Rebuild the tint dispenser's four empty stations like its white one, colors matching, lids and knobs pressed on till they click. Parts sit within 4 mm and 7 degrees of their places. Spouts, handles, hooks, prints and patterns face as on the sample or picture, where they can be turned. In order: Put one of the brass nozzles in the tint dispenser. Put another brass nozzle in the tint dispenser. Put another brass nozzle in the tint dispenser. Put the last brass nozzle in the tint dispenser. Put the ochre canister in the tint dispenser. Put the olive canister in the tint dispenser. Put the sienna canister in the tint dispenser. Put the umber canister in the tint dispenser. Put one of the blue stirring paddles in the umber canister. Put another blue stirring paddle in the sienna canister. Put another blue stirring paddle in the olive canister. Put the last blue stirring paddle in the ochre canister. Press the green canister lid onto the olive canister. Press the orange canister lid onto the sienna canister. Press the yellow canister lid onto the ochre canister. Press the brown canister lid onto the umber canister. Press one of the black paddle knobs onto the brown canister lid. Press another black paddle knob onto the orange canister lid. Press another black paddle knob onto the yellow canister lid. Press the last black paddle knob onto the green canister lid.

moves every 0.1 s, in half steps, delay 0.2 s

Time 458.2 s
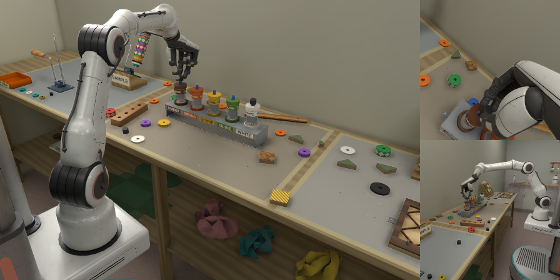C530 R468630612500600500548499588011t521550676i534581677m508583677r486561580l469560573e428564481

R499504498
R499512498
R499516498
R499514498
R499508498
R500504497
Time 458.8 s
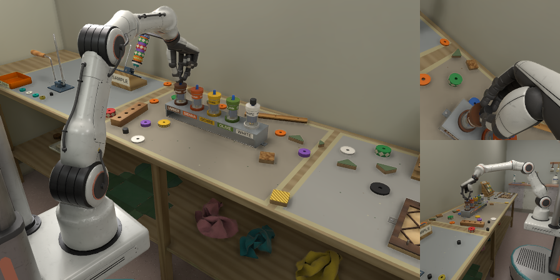C530 R468633612500600500548499588011t521550676i534581677m508583677r486561580l469560573e428564481

hold
hold
Rt502517495i498492498m500492497
Rt501500500i500499500m500499500
Rt500499500i500501500m500501500
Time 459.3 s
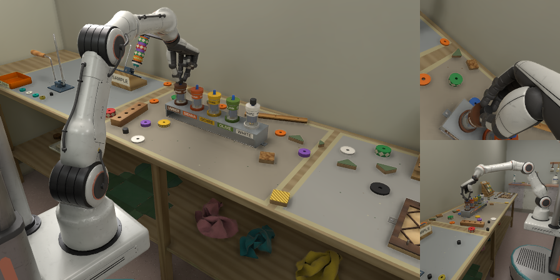C530 R468633613500600501548499588011t521550676i534581677m508583677r486561580l469560573e428565481

Rt500499500i500501500m500502500
Rt500499500i500502500m500503500
Rt500498500i500503500m500503500
Rt500497499i500504499m500504500
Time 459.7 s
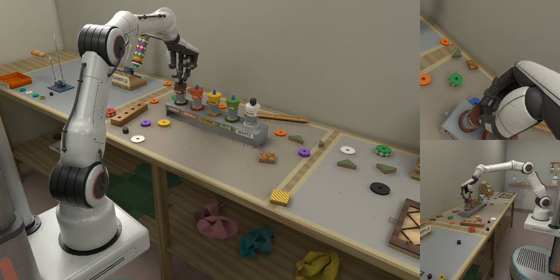C530 R468634613500600501548499588016t522547676i535583678m508585677r486561580l469560573e428565481

Rt500497499i500504499
Rt500498500i500503500r500499502l500499502
Ri499503501m501501500l501497504
Rt500500501r500497509l501496506
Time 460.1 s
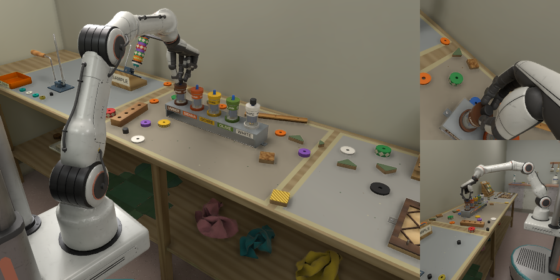C530 R468634613500600500548500588023t521544675i535587677m508589677r486561580l469560573e428565481

Rr500498506l501498507
hold
Rr500500503l501500502
Rr500500503l501500503
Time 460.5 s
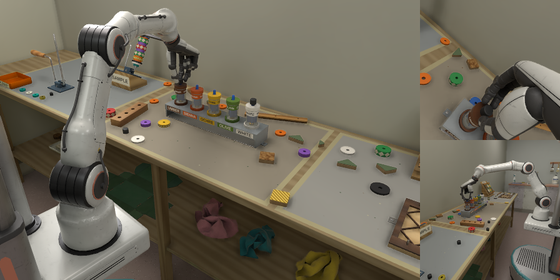C530 R468634613500600500548499588026t521543676i534590678m509590677r486558587l469556579e428565481

R500486497t500495500i500505500m500505500
R500464497r500500503
R487452500500494500500r500500503l500500502
R464460506500486500500
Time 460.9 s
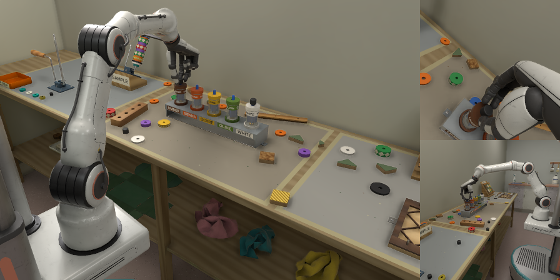C530 R468633613500600500548499588027t521542676i534590678m509591677r486558590l470556583e428565481

R435480512500484500500r500499502
R414498515500486500500
R401512518500488500500
R403518520500488500500
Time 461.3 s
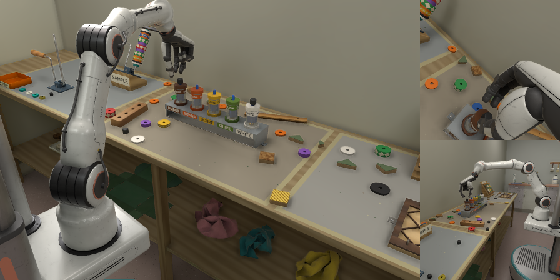C530 R463626614501600501542499591035t521538676i534594678m509595677r486558593l469556585e426564481

R404522518501490502500
R404524518501492502500
R404526518501492502500
R404528518501492502500
